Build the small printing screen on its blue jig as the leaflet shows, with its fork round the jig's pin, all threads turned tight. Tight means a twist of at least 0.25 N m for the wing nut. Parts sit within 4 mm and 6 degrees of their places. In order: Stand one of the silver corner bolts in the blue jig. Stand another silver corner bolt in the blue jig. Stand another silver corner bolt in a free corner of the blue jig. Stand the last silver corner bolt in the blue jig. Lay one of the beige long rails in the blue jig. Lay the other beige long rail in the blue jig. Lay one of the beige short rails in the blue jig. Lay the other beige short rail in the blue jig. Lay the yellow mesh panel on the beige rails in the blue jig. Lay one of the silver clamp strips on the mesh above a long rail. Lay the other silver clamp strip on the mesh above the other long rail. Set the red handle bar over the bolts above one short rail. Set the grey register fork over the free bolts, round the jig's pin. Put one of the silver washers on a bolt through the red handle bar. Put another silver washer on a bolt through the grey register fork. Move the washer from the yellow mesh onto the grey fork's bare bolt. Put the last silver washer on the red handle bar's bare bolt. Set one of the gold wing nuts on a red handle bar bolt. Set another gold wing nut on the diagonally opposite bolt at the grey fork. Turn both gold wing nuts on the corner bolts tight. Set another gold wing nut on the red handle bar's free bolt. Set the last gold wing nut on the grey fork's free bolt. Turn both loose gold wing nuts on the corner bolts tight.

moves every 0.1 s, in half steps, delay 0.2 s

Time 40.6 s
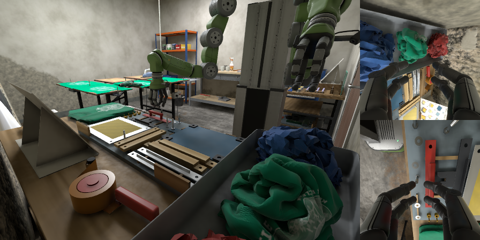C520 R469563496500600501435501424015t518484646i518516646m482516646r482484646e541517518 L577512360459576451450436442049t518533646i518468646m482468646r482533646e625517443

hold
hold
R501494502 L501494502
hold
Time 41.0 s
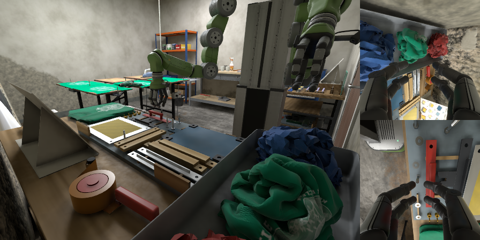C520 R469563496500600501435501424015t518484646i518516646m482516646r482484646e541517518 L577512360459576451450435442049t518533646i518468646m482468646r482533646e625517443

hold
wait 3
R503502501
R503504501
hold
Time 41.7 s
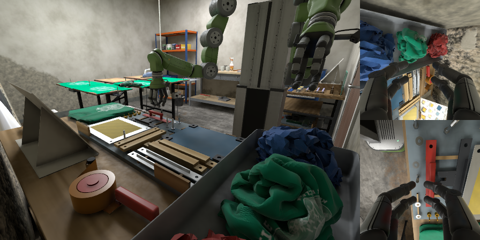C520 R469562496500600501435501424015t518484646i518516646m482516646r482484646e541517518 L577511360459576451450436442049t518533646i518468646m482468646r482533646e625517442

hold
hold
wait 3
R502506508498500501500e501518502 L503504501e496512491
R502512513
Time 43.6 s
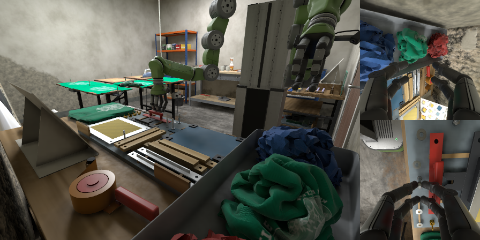C520 R469571498500600500435500424004t518491647i518510647m482506646r482494646e543520519 L577512360459576451450436442049t518533646i518468646m482468646r482533646e625518441

R503496501m500486493r500514493
R503494501t500509496i500486494m500490495r500510495
R501494502t500505498i500491497m500495498r500505498
Ri500492497
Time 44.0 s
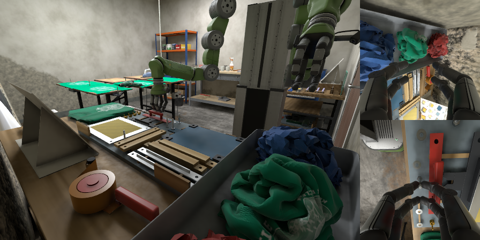C520 R469571498500600499435499424002t518492646i518510646m482506645r482494645e543520519 L577512360459576451450436442049t518533646i518468646m482468646r482533646e625518441

Rm500495498r500505498
hold
R502494499
R502480499
R505464493500496500500
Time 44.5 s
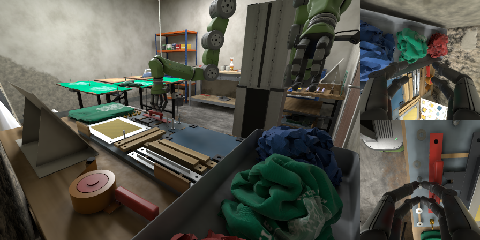C520 R469570498500600500435500424003t518491647i518510647m482506645r482494645e543520519 L577512360459576451450436442049t518533646i518468646m482468646r482533646e625518441

R518454473499492503500
R532456447500486504500
R547474419502480508500t500507497i500489495m500493497r500507497
R560492399502474508500t500508496i500487494m500491496r500509496
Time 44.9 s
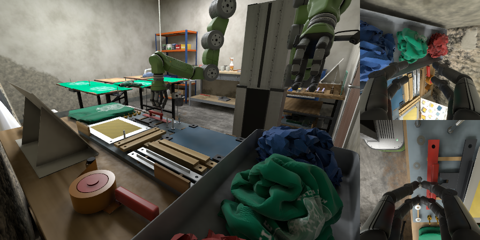C520 R471563494498600499438498421003t518491647i518510647m482506645r482494645e544520518 L577512360459576451450436442049t518533646i518468646m482468646r482533646e625518441

R564500391502472508500t500509496i500486494m500489495r500511495
R564500391500470509500t500511495i500485493m500488494r500512494
R565500388500470509500i500483492m500486493r500514493
R564500391500470509500t500512495
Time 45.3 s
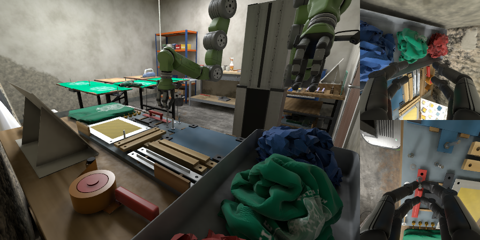C520 R483561472492600501455497411002t518491646i518510646m482506645r482494645e548521515 L577512360459576451450436442049t518533646i518468646m482468646r482533646e625518441

R564498391500470509500
R564498389498470510500
R564500389498472510500
R565498388500472509500
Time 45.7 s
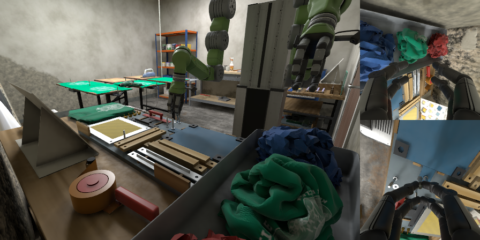C520 R497561448484599500476496403002t518492647i518510646m482506645r482494645e548520508 L577512360459576451450436442049t518533646i518468646m482468646r482533646e625518441

R565498388500470509500
R564498389500470509500
R563500391500470509500
R564498389499470507500
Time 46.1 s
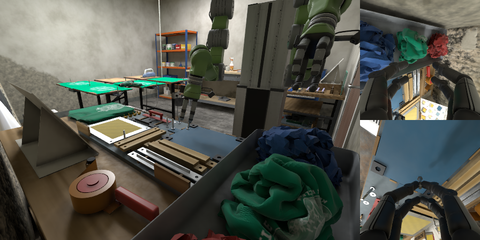C520 R510561423477597497497496400002t518492647i518510646m482506645r482494645e549517495 L577512360459576451450436442049t518533646i518468646m482468646r482533646e625518441

R562498390499470507500
R560498395498472510500
R555498404498474510500
R547498419498478505500
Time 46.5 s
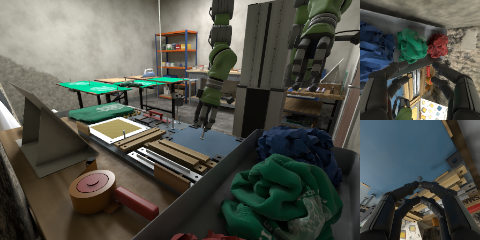C520 R523561399472596493519498402002t518492647i518510646m482506645r482494645e552509478 L577512360459576451450436442049t518533646i518468646m482468646r482533646e625518441

R533502439499482503500
R521510461499488503500
R509516482498494501500
R504516494
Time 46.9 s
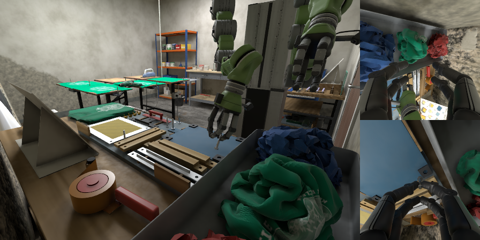C520 R532562383468594489534500406002t518492647i518510646m482506645r482494645e555501467 L577512360459576451450436442049t518533646i518468646m482468646r482533646e625518441

R500512500t500509496i500486495m500490496r500510496
R499506503t500505498i500491497m500495498r500505498
Ri500492497
Rm500495498r500505498
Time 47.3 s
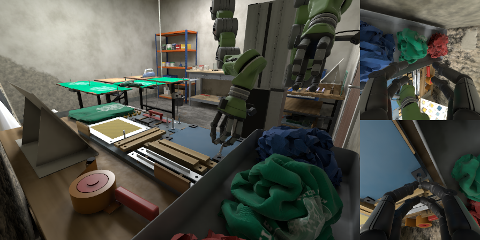C520 R533565381469594488535500406002t518492647i518510647m482506645r482494645e556500466 L577512360459576451450436442049t518533646i518468646m482468646r482533646e625518441

hold
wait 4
R498498505
hold
hold
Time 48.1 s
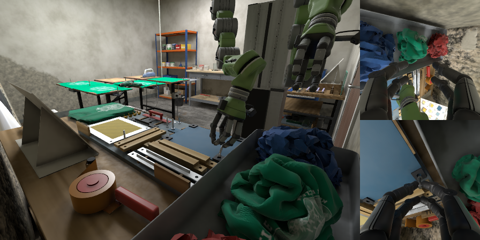C520 R533565381469594488535499406003t518491647i518510647m482506646r482494646e555500466 L577512360458576451450436442049t518533646i518468646m482468646r482533646e625518441

hold
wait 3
R502502504502496499500e498512496 Le493512486
R504508503503494496500e496510493
R501506502504496494500e496502491
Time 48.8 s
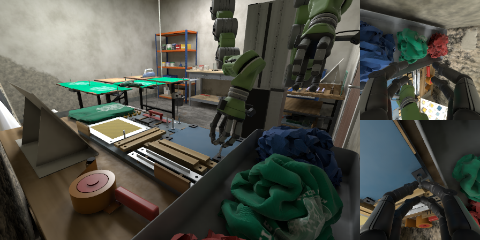C520 R533565381469594488535500406003t518491647i518510647m482506646r482494646e555501466 L577512360459576451450436442049t518533646i518468646m482468646r482533646e624519441

R498498501505500491500
R495500503507500483500
R488500499509500473500
R483504497511500468500t500506497i500491496m500494497r500506497
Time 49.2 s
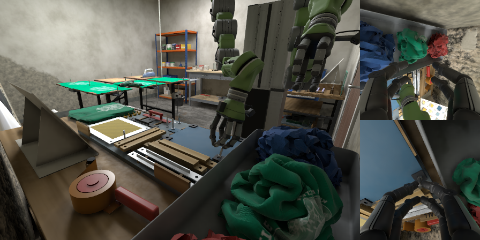C520 R533567381474596491537501407003t518491647i518510647m482506646r482494646e553500464 L577512360459576451450436442049t518533646i518468646m482468646r482533646e624520440

R482504495511500468500
R482504495509500473500
R486504498506500481500t500508497i500489496m500492497r500508497
R495502503502500490500t500507498i500491497m500494498r500506498
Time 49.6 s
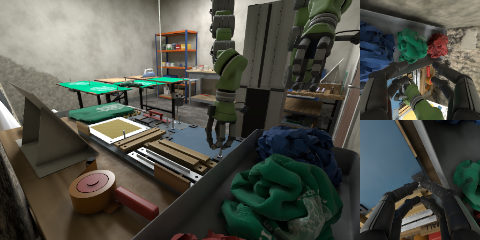C520 R531568380496600498538500407003t518491647i518510647m482506645r482494645e545489455 L577512360459576451450435442049t518533646i518468646m482468646r482533646e624520440

Rt500506498i500492497m500495498r500505498
R501500506t500506497i500491496m500494497r500506497
Rt500508496i500489495m500492496r500508496
Rt500509495i500487494m500490495r500510495e501524506 Le493510486
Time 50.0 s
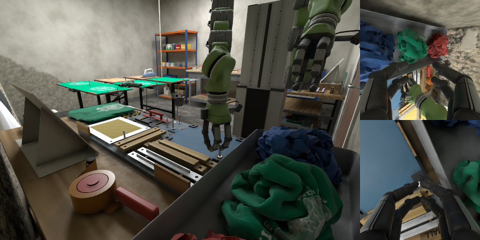C520 R530568380503600500538499407003t518491647i518510647m482506646r482494646e543485453 L577512360458576451450435442049t518533646i518468646m482468646r482533646e624520440

R500494504t500508496i500489495m500492496r500508496
R502488504498500505500t500507497i500491496m500493497r500507497
R507488505494502514500t500508497i500489496m500492497r500508497
R513492509490502525500t500506498i500492497m500495498r500505498
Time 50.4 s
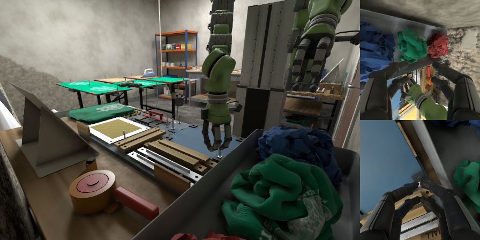C520 R529568380502600500538499407002t518491646i518510646m482506645r482494645e544490455 L577512360459576451450435442049t518533646i518468646m482468646r482533646e623522438

R517494512486502531500i500491497m500494498r500506498
R516492510485502534500t500507497i500489496m500492497r500508497
R514496511485502534500t500509496i500488495m500491496r500509496
R513496509486502531500t500510496i500486494m500489495r500511495
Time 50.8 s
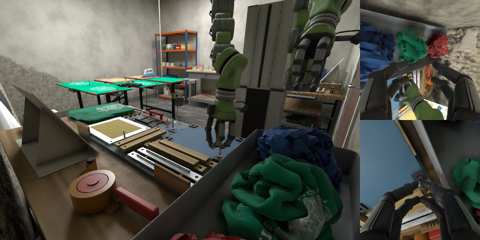C520 R532567381484598492536499407003t518491647i518510647m482506646r482494646e552502464 L577512360458576451450435442049t518533646i518468646m482468646r482533646e623522438

R511498508488502526500t500509496i500488495m500491496r500509496
R509496505492500520500t500505498i500492497m500495498r500505498
R504498505496500511500
R502498504
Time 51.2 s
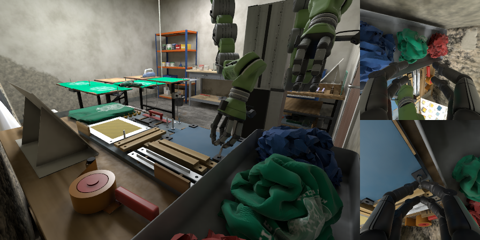C520 R534566382463592484536498407002t518492647i518510647m482506646r482494646e558507470 L577512360458576451450436442049t518533646i518468646m482468646r482533646e623522438

hold
hold
hold
hold
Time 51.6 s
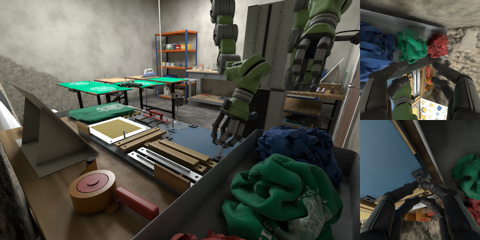C520 R534566382461590483536498407003t518491647i518510647m482506646r482494646e558507470 L577512360458576451450436442049t518533646i518468646m482468646r482533646e623522438

hold
R499502503501500497500
R499506503503498496500
R499504503502498495500
R499500503502500490500
R494500501506500481500
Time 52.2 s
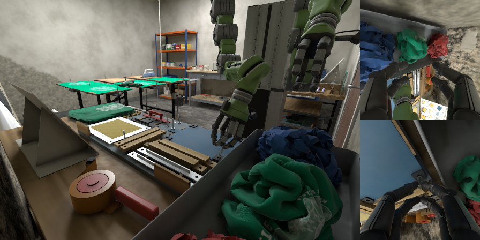C520 R534567382463592484536498407003t518491647i518510647m482506646r482494646e557507469 L577512360458576451450436442049t518533646i518468646m482468646r482533646e623522438

R487500500509500473500
R483502497512500470500t500506497i500491496m500494497r500506497
R482504495511500468500
R483504497509500473500
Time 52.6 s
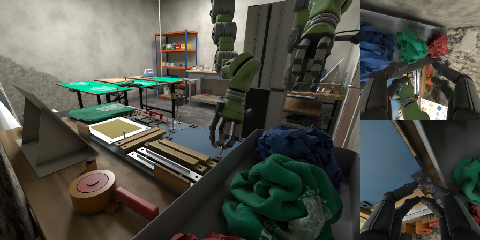C520 R532568381480597490536498407003t518491647i518510647m482506646r482494646e552503465 L577512360458576451450435442049t518533646i518468646m482468646r482533646e623522438

R487504500506500481500t500508497i500490496m500492497r500508497
R492500502t500506498i500492497m500495498r500505498
hold
hold
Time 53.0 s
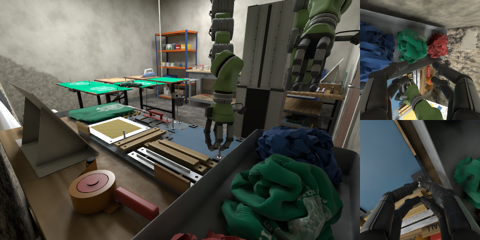C520 R530569380494600495535498407003t518491647i518510647m482506646r482494646e547496459 L577512360459576451450436442049t518533646i518468646m482468646r482533646e623522438

Rt500506497
Rt500505498i500494498m500496498r500504498
R499500503t500502499i500498499m500499499r500501499
Rt500499500i500501500m500501500r500499500
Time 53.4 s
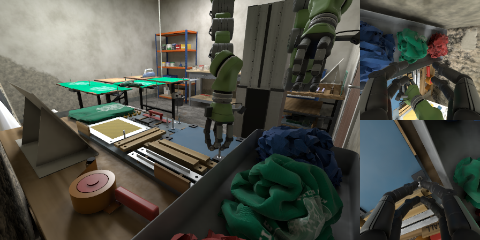C520 R530569381494600495535498407003t518491647i518510647m482506646r482494646e547497460 L577512360458576451450435442049t518533646i518468646m482468646r482533646e623522438

Rt500498500i500501500m500501500r500499500
Rt500498500i500501500m500502500r500498500
Rt500498500i500502500m500503500r500498500
Rt500495500i500505500m500506500r500494500
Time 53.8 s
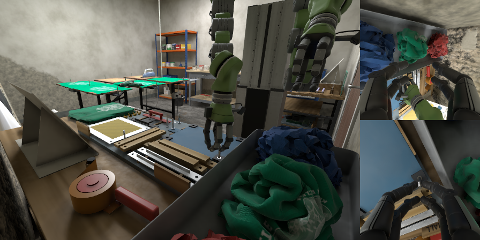C520 R530569380494600495535498407007t518489647i518512647m482508646r482492646e547496459 L577512360458576451450436442049t518533646i518468646m482468646r482533646e623522438

R500484504m500507501r500493501
R500466504
R493452512499504498500i500501499
R485450528501510497500
